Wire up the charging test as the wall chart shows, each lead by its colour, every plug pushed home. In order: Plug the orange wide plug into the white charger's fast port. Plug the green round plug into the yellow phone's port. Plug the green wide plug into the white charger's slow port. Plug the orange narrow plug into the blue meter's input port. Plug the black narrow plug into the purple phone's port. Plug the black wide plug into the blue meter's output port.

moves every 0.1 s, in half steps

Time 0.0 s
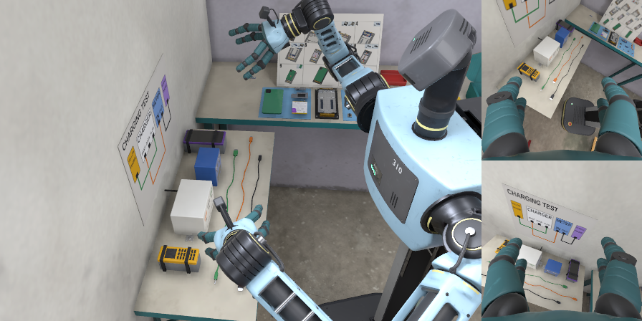C544 R492648506412547500487476596112t519434631i519566631m481566631r481434631e569681543 L485683388490566574592478532112t519566631i519434631m481434631r481566631e547688315

R503498499 L503498499
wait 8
R504500498t500501500i500499500m500499500r500501500 L503498495
R503502495t500512500i500488500m500488500r500512500 L507482481
R504504493 L510464461
R504502493t500511500i500489500m500489500r500511500 L513440440
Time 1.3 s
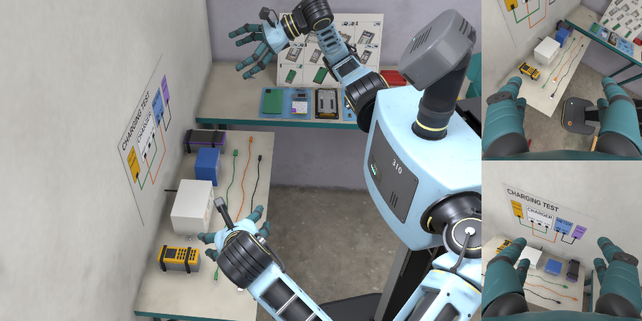C544 R492648506412547500487476596098t519443632i519558632m481558632r481442632e569682543 L485681386490566574592478532112t519566631i519434631m481434631r481566631e547687314

Rt500510499i500490499m500490499r500510499 L515426427
Rt500511498i500490500m500490500r500510500 L516424425
Rt500511493i500489495m500489495r500511495 L515432434
Rt500515486i500489489m500489489r500511489 L513446449
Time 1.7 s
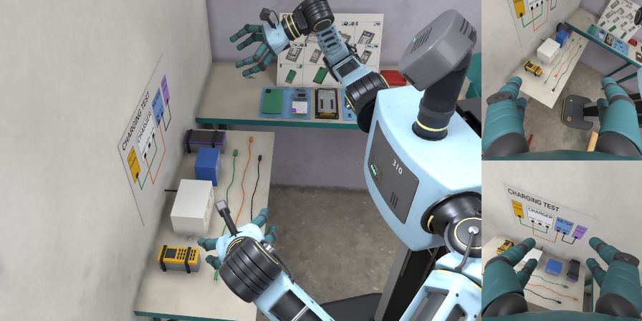C544 R492648505412547500487475596074t519456629i519546631m481546631r481454631e569682543 L488668374489566575592478532112t519566631i519434631m481434631r481566631e548680311

Rt500516483i500485484m500485484r500515484 L510460461
Rt500513486i500485484m500485484r500515484 L508476476
Rt500509490i500488487m500488487r500512487
Rt500508495i500491491m500491491r500509491
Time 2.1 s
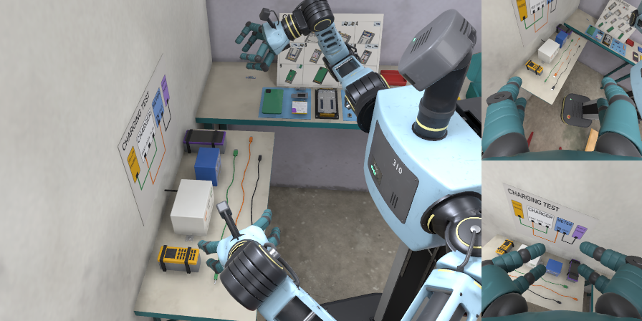C544 R492648505412547500487476596040t519473611i519529614m481529614r481471614e569682543 L489663369490566575592478532112t519566631i519434631m481434631r481566631e548678310

Rt500505498i500492495m500492495r500508495
Rt500504500i500495498m500495498r500505498
Rt500503500i500497499m500497499r500503499
Rt500502499i500498499m500498499r500502499
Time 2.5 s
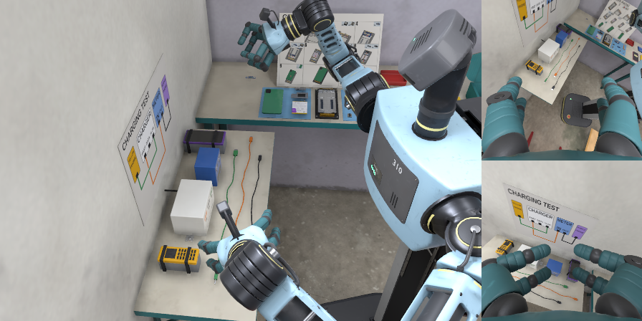C544 R492648505412547500487476596027t519480609i519522609m481522609r481478609e569682543 L489663368490566574592478532112t519566631i519434631m481434631r481566631e548678310

R504498498t500504497i500493496m500493496r500507496
R507498497t500502499i500497499m500497499r500503499 L506498499
Rt500504498i500494497m500494497r500506497
Rt500498502i500501502m500501502r500499502
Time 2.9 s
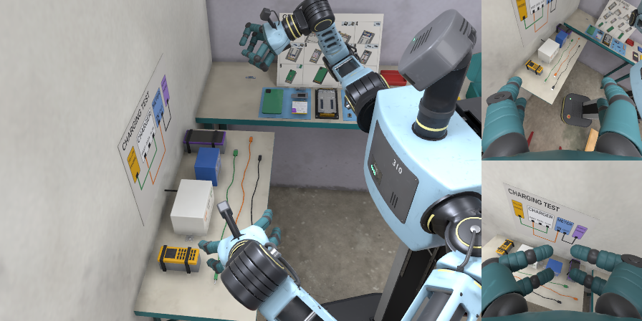C544 R492648505412547500487475596018t519483607i519517607m481517607r481483607e569682543 L489663368490566574592478532112t519566631i519434631m481434631r481566631e549678309

R503498499
hold
Rt500499500
hold
R500504500503498499500
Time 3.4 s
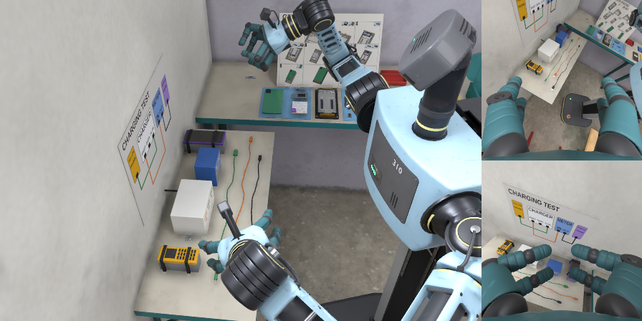C544 R492648505412547500487475596023t519480609i519519609m481519609r481481609e569681543 L489663368490566574592478532112t519566631i519434631m481434631r481566631e549678309

R496512502508494498500
R491522504515488495500e496514495
R483534504522482490500e490520494
R477546502529476487500e486526492
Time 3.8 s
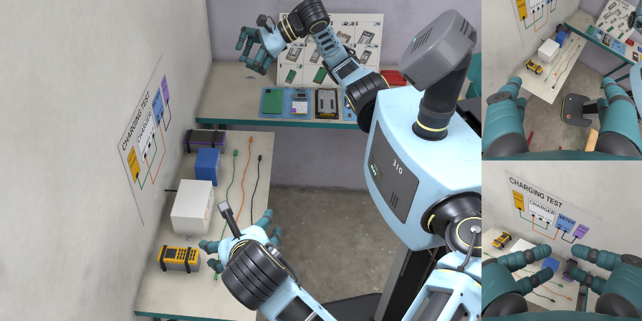C544 R490653506414551498479467592023t519480609i519519609m481519609r481481609e569684543 L489663368490566574592478532112t519566631i519434631m481434631r481566631e549678309

R471558498534470486500e487532490
R468570492539462486500e483538485
R464580482544452485500e478544482
R461592469551442487500e473548476
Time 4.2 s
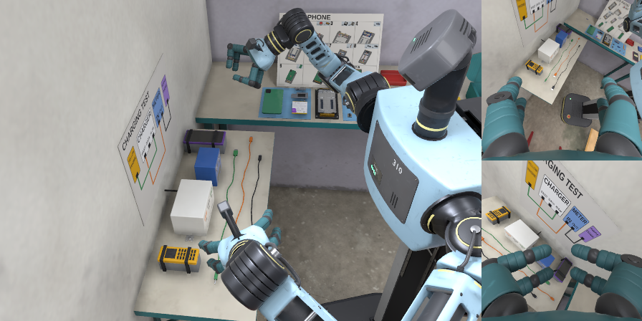C544 R483666504420560492455449573023t519480609i519519609m481519609r481481609e566690540 L489663368490566574592478532112t519566631i519434631m481434631r481566631e549678309

R459600451555430487500e466552472
R459606433557420491500e460554466
R460608412560410495500e451554461
R465608389563398501500e446552455
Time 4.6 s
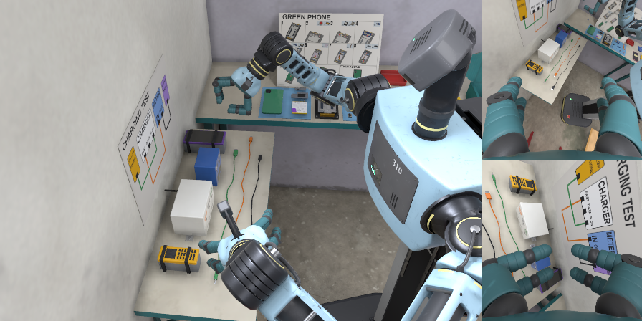C544 R476685492431569478427435522023t519480609i519519609m481519609r481481609e560699535 L489663369490566574592478532112t519566631i519434631m481434631r481566631e549678309

R473604368564388507500e440548449
R485600350567380513500e436544444
R497592334566372522500e433538437
R511586323565366528500e431532434
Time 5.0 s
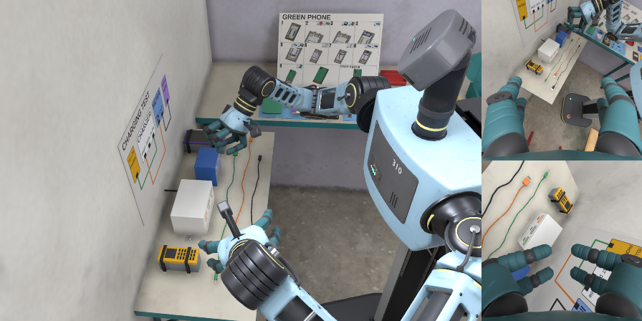C544 R473703465448577464445437445023t519480609i519519609m481519609r481481609e549707526 L489663368490566574592478532112t519566631i519434631m481434631r481566631e549678309

R527578319563362534500e431524434
R541570323563360539500e430516431
R553564331561360542500e432508432
R563560344557362545500e436502432
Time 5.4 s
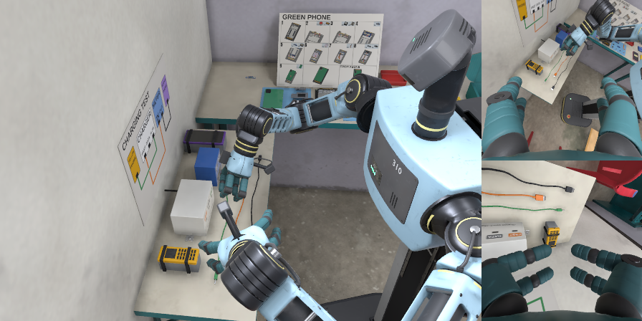C544 R480716434464583457523464410023t519480609i519519609m481519609r481481609e536710514 L489663368490566574592478532112t519566631i519434631m481434631r481566631e549677309

R570556360554368545500e440494437
R573554378552374546500
R572552399548382544500
R568550420545392542500
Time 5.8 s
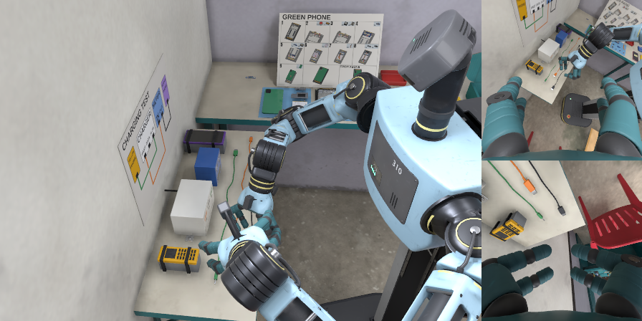C544 R492726413472588461585504447023t519480609i519519609m481519609r481481609e527709503 L489663368490566574592478532112t519566631i519434631m481434631r481566631e549678309

R562546437541404537500
R552540454537416532500e467480466
R542534467531430526500e472480473
R533528478525446520500e478482479
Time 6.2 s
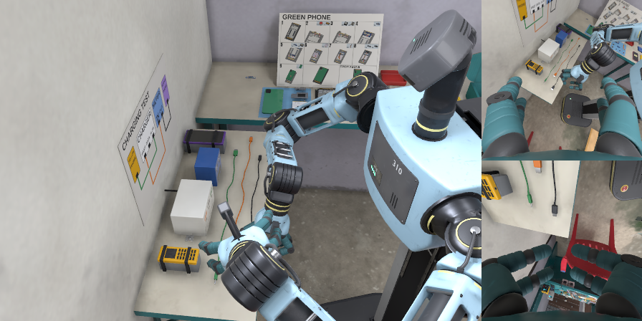C544 R500733405473590467596528497023t519480609i519519609m481519609r481481609e521706497 L489663368490566574592478532112t519566631i519434631m481434631r481566631e549678309

R525520487517462515500
R516512493509478508500
hold
hold
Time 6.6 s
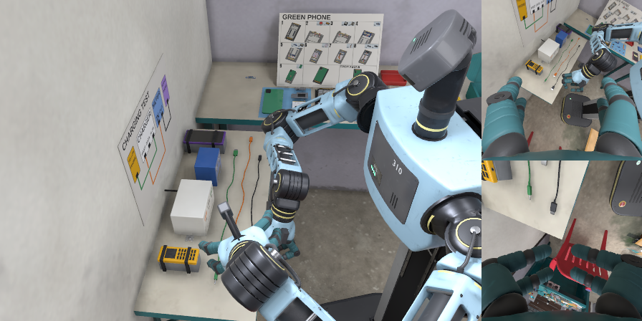C544 R502735404472591469594533512023t519480609i519519609m481519609r481481609e519705495 L489663368490566574592478532112t519566631i519434631m481434631r481566631e549678309

R502498501500500500500
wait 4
R502500504
R501500506
hold
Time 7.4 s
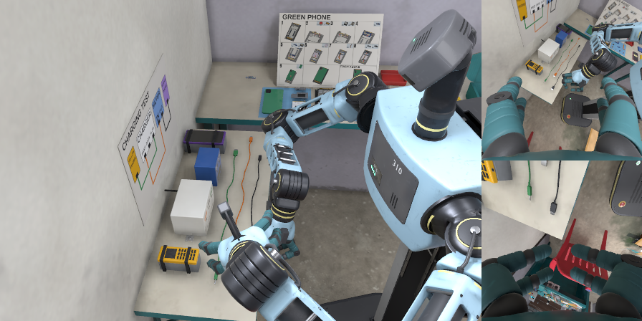C544 R502735404472591469594533512023t519480609i519519609m481519609r481481609e519705495 L489663368490566575592478532112t519566631i519434631m481434631r481566631e549678309

hold
hold
B501500498
B503500488
B507499471
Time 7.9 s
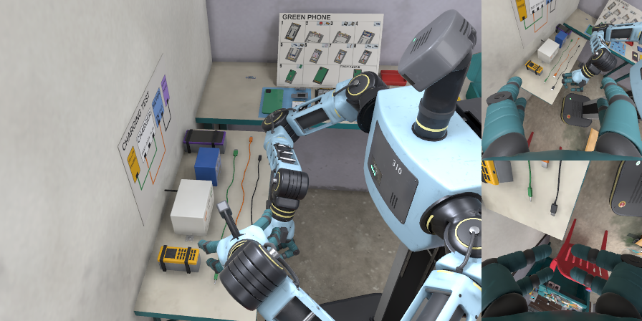C544 R502735405472591469594533510023t519480609i519519609m481519609r481481609e520705496 L488663369491566575593478531112t519566631i519434631m481434631r481566631e547678310

B512499454
B515499442
B517498436
B517498436
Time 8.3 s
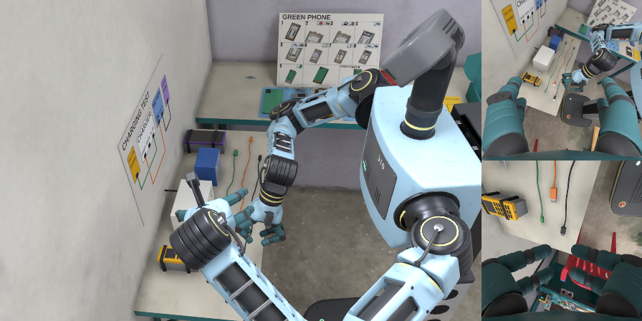C544 R494735421467591474594533495023t519480609i519519609m481519609r481481609e527705508 L474663388503566575596478516112t519566631i519434631m481434631r481566631e524678320

B515498443
B511499454
B507499470
hold
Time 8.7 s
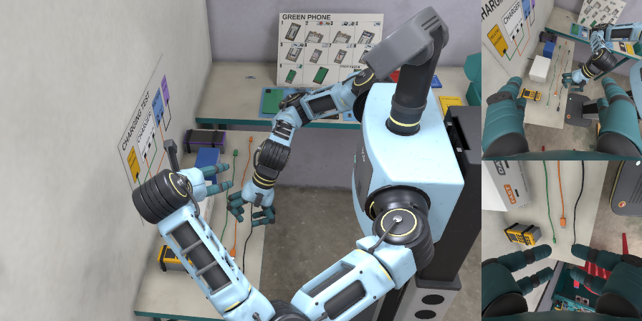C544 R490735436464591479593533482023t519480609i519519609m481519609r481481609e534705517 L466663406513566574598478502112t519566631i519434631m481434631r481566631e505678331

hold
hold
hold
hold
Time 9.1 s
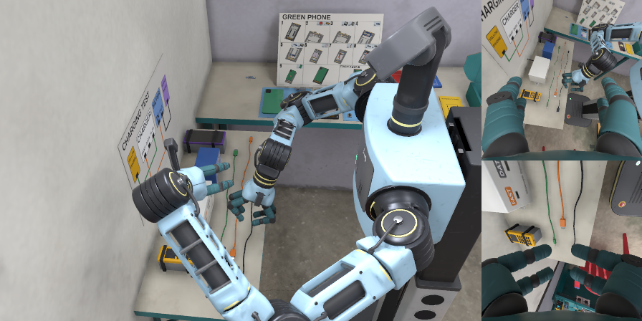C544 R490735435464591479593533482023t519480609i519519609m481519609r481481609e534705517 L467663405513566574598478502112t519566631i519434631m481434631r481566631e505678331

hold
hold
hold
hold
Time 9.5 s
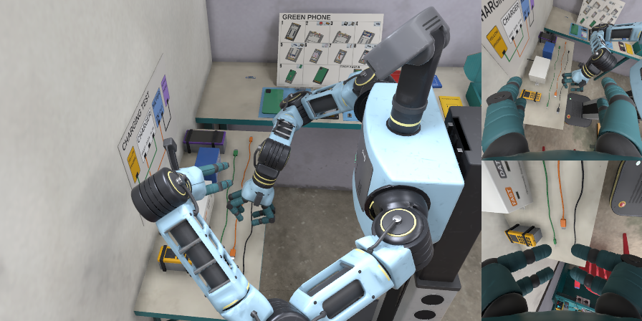C544 R490735435464591479593533482023t519480609i519519609m481519609r481481609e534705517 L466663406513566574598478502112t519566631i519434631m481434631r481566631e505678331

hold
hold
R496522507t500501500i500499500m500499500r500501500
R489546510501498503500
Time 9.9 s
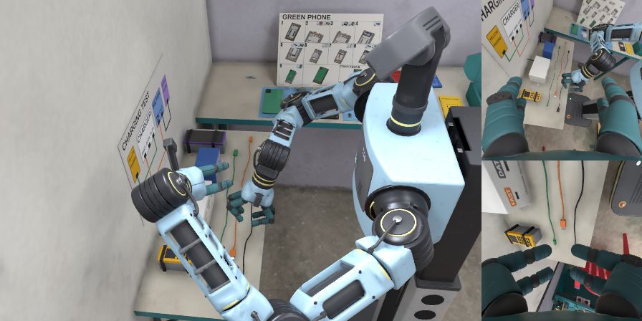C544 R490737436464591479593533482022t519481609i519519609m481519609r481481609e535705517 L466663405513566574598478502112t519566631i519434631m481434631r481566631e505678331

R482576515502498504500
R477592519504496505500
R476594520504496505500
R478586517
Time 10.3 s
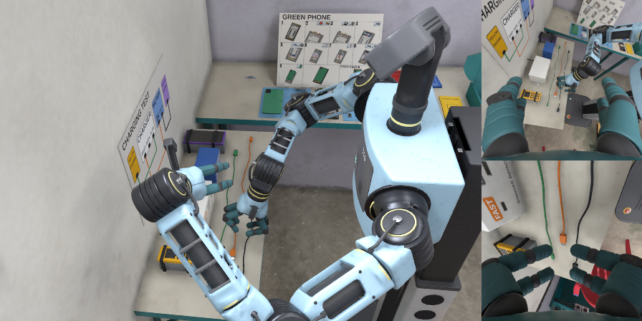C544 R485752439463591480592535485021t519481609i519518609m481518609r481482609e538707518 L466663406513566574598478502112t519566631i519434631m481434631r481566631e505678331

R483568516502498504500
R488550512
R495528509
hold
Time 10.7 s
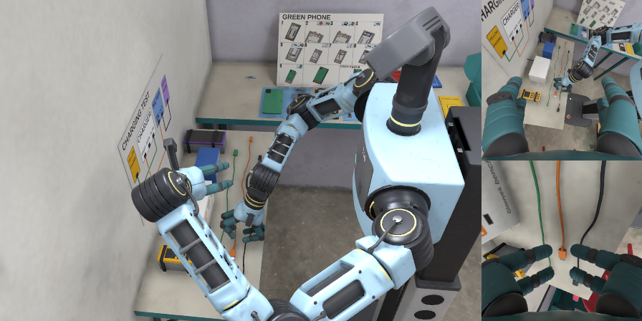C544 R483761440462590481592536486021t519481609i519518609m481518609r481482609e540709518 L466663406513566574598478502112t519566631i519434631m481434631r481566631e505678331

R502502501
hold
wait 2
R499502497504502493500
R496506495508502484500
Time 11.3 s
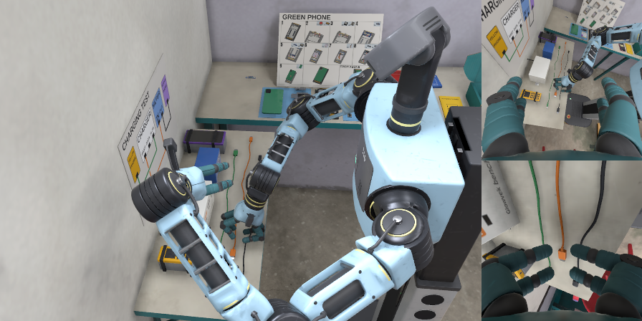C544 R483761440462591481592536486021t519481609i519518609m481518609r481482609e540709518 L466663406513566574598478502112t519566631i519434631m481434631r481566631e505678331

R493512493511504474500
R489516491516506467500
R487520490518506464500
R490522489519506462500
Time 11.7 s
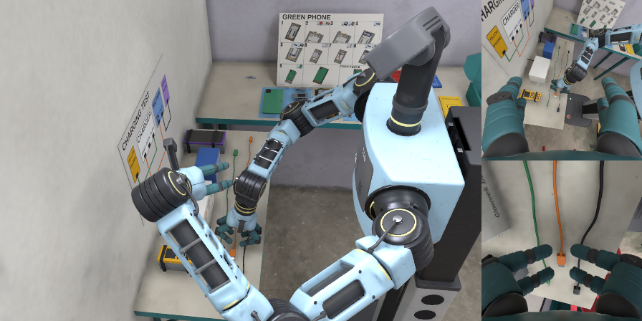C544 R481764439479597490597520485021t519481609i519518609m481518609r481482609e533709510 L466663406513566574598478502112t519566631i519434631m481434631r481566631e505678331

R492526490517506466500
R494528491513506471500
R496528495508504479500
R498524499505502489500
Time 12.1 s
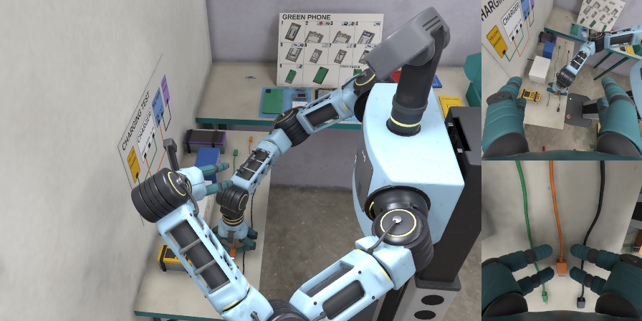C544 R480769437498600499598502483021t519481609i519518609m481518609r481482609e528708499 L466663405513566574598478502112t519566631i519434631m481434631r481566631e505678331

R500516500
R502512501
R502506501500500500500
hold
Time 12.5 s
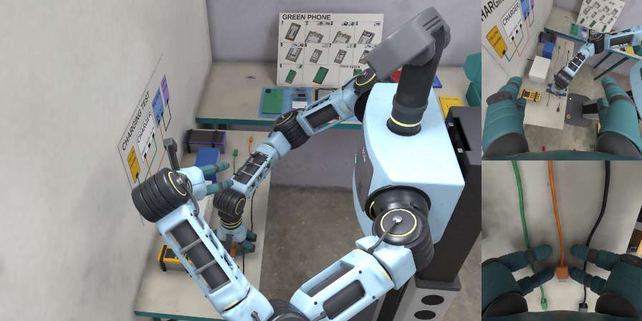C544 R480772437500600500598500483021t519481609i519518609m481518609r481482609e527708497 L466663405513566574598478502112t519566631i519434631m481434631r481566631e505678331

hold
Rm500501500
Ri500501501
Rt500500501
R502500501m500501501r500499501
R502494501
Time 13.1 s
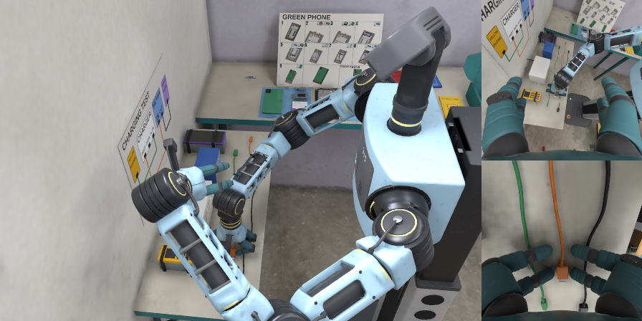C544 R480771437500600500598500483020t519482609i519518609m481519609r481482609e527708497 L466663405513566574598478502112t519566631i519434631m481434631r481566631e505678331

R503492502i500501501
R502492504
Rm500499500
hold
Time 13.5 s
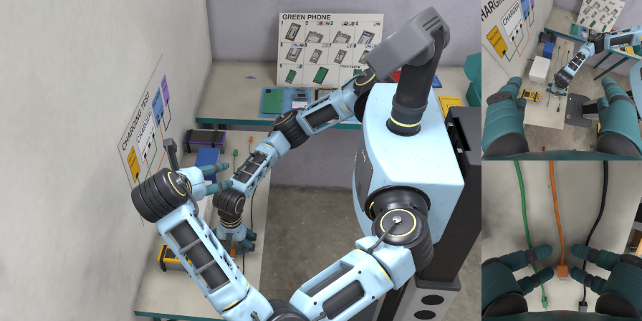C544 R480771437500600500599500483021t519481610i519519610m481519609r481481610e527708497 L466663405513566574598478502112t519566631i519434631m481434631r481566631e505678331

R502498501
Rt500505500i500495500m500495500r500505500
Rm500495500
Rt500506500i500494500m500495500r500506500
Rt500506500i500494500m500495500r500506500
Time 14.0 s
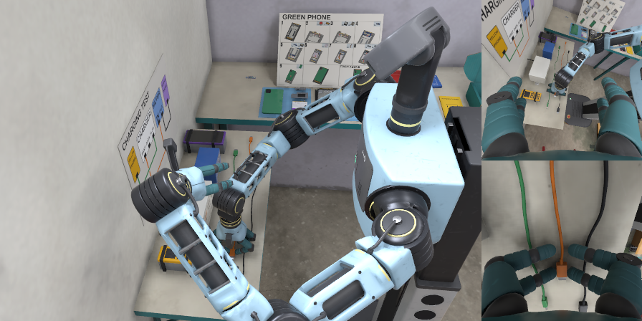C544 R480770437500600500599500483012t519486610i519515610m481514609r481485610e527708497 L466663405513566574598478502112t519566631i519434631m481434631r481566631e505678331

Rt500505500i500495500m500499500r500501500
Rt500506499i500494499r500500499
Rt500506500i500494500m500500499
Rt500505500i500495500
